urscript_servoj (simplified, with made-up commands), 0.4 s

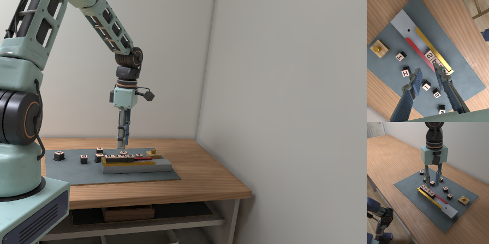R joints -11 29 -22 103 13 51 63, 514 -53 104, 0 -1 -100, -99 -17 0, 34. Torso joints 346. Camera -541 -471 482, 95 20 -25, 23 -96 12
servoj([-0.2002, 0.5125, -0.3897, 1.7892, 0.2320, 0.8846, 1.1057])
rq_move(191)
set_torso([0.346])

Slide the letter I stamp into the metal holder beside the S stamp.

servoj([-0.4253, 0.5655, -0.5359, 1.7708, 0.3429, 0.8987, 1.8472])
